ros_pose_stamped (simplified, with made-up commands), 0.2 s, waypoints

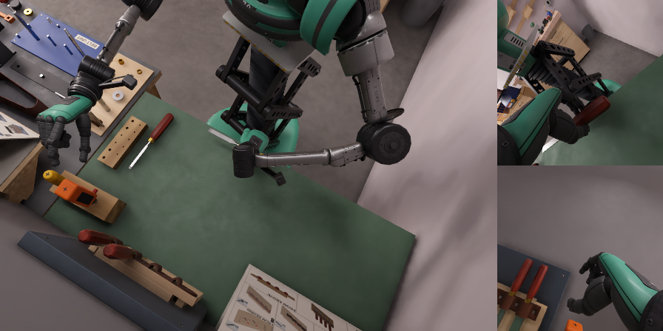R 639 11 1144, 65 61 -45, 48 13 87, 37, tips 15 12 124, 15 82 125, 6 44 74, -10 40 66, -21 39 60. L 275 210 890, 5 -17 -98, 96 27 0, 22, tips 15 -28 125, 24 -65 126, 7 -65 126, -10 -40 59, -21 -41 53. Base. Camera 545 414 1732, -26 -21 -94, -70 71 4
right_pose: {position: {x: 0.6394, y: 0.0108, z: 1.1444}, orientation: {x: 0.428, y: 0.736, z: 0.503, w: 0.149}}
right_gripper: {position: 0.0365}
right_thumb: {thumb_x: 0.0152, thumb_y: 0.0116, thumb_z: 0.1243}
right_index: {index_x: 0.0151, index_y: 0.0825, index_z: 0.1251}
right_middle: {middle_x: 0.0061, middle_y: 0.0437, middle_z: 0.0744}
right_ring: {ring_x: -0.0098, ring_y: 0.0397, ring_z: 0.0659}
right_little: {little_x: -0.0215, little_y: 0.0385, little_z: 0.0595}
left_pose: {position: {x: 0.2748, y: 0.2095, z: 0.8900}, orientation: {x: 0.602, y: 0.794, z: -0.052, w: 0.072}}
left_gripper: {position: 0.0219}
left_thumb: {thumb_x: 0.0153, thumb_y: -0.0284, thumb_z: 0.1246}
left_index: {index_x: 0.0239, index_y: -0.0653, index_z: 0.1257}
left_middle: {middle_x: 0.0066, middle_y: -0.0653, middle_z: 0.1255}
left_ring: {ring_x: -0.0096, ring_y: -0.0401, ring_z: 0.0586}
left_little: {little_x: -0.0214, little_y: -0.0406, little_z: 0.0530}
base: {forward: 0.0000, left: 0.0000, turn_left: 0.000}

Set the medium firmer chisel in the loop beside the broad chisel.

right_pose: {position: {x: 0.6396, y: 0.0108, z: 1.1441}, orientation: {x: 0.428, y: 0.736, z: 0.503, w: 0.149}}
right_gripper: {position: 0.0360}
right_thumb: {thumb_x: 0.0152, thumb_y: 0.0115, thumb_z: 0.1245}
right_index: {index_x: 0.0151, index_y: 0.0826, index_z: 0.1251}
right_middle: {middle_x: 0.0058, middle_y: 0.0437, middle_z: 0.0740}
right_ring: {ring_x: -0.0099, ring_y: 0.0398, ring_z: 0.0659}
right_little: {little_x: -0.0213, little_y: 0.0385, little_z: 0.0595}
left_pose: {position: {x: 0.2749, y: 0.2097, z: 0.8958}, orientation: {x: 0.602, y: 0.794, z: -0.053, w: 0.070}}
left_gripper: {position: 0.0066}
left_thumb: {thumb_x: 0.0163, thumb_y: -0.0483, thumb_z: 0.1186}
left_index: {index_x: 0.0224, index_y: -0.0570, index_z: 0.1231}
left_middle: {middle_x: 0.0059, middle_y: -0.0559, middle_z: 0.1216}
left_ring: {ring_x: -0.0096, ring_y: -0.0410, ring_z: 0.0572}
left_little: {little_x: -0.0214, little_y: -0.0413, little_z: 0.0513}
